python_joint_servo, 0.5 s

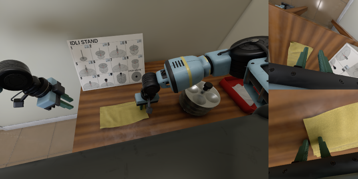R joints 108 31 -116 109 78 -62 80, 416 -124 22, 0 5 -100, -3 100 5, 28. L joints 107 59 -94 117 91 -70 -24, 442 226 144, 5 -26 -97, 99 16 1, 29. Torso joints 455. Base. Camera 156 -14 562, 58 -12 -80, -20 -98 0
right.servo_j([1.888, 0.545, -2.032, 1.910, 1.364, -1.083, 1.390])
right.gripper.move(0.028)
left.servo_j([1.869, 1.030, -1.647, 2.035, 1.585, -1.225, -0.423])
left.gripper.move(0.029)
torso.move(0.455)
base.move(0.000, 0.000, 0.000)

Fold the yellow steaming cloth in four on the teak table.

right.servo_j([1.870, 0.540, -2.037, 1.896, 1.348, -1.074, 1.390])
